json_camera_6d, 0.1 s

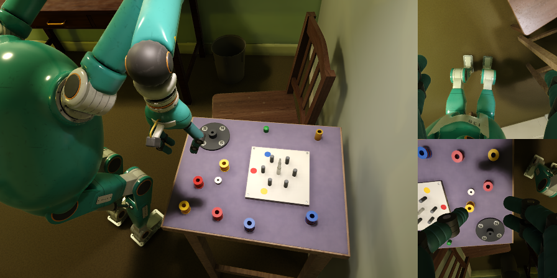R -64 16 660, 13 58 81, -96 -12 24, 39, tips 0 -30 146, 12 26 147, -12 26 147. L -214 -385 1009, 13 58 80, 79 43 -44, 126, tips 0 75 145, 12 -74 147, -12 -74 147. Base. Camera 768, -13 -58 -80
{"right": {"position": [-0.064, 0.016, 0.660], "rotation": [-0.237, 0.807, -0.542, -0.963, -0.120, 0.242], "gripper": 0.039, "thumb": [0.000, -0.030, 0.146], "index": [0.012, 0.026, 0.147], "middle": [-0.012, 0.026, 0.147]}, "left": {"position": [-0.214, -0.385, 1.009], "rotation": [0.594, -0.695, 0.405, 0.794, 0.425, -0.435], "gripper": 0.126, "thumb": [0.000, 0.075, 0.145], "index": [0.012, -0.074, 0.147], "middle": [-0.012, -0.074, 0.147]}, "base": [0.000, 0.000, 0.000]}

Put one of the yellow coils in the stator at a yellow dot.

{"right": {"position": [-0.077, 0.072, 0.679], "rotation": [-0.204, 0.806, -0.556, -0.971, -0.093, 0.222], "gripper": 0.032, "thumb": [0.000, -0.026, 0.146], "index": [0.012, 0.025, 0.147], "middle": [-0.012, 0.025, 0.147]}, "left": {"position": [-0.214, -0.385, 1.009], "rotation": [0.594, -0.694, 0.405, 0.794, 0.426, -0.434], "gripper": 0.126, "thumb": [0.000, 0.075, 0.145], "index": [0.012, -0.074, 0.147], "middle": [-0.012, -0.074, 0.147]}, "base": [0.000, 0.000, 0.000]}
